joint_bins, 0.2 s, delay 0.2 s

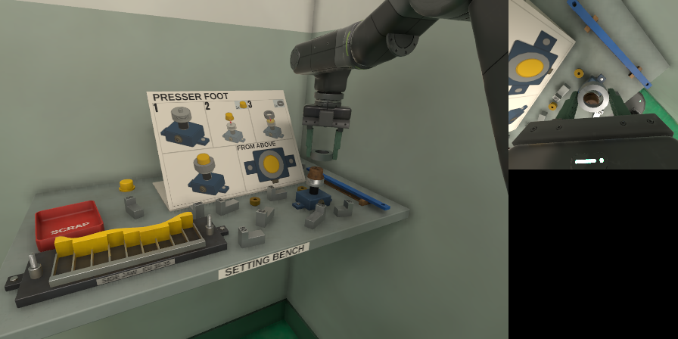R joints 15 46 50 0 85 -148, 649 -230 129, 0 0 -100, -73 -68 0, 55. Torso joints 371. Camera 166 295 331, 78 -52 -34, -54 -84 3

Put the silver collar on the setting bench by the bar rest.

131 134 118 128 132 154 104 128
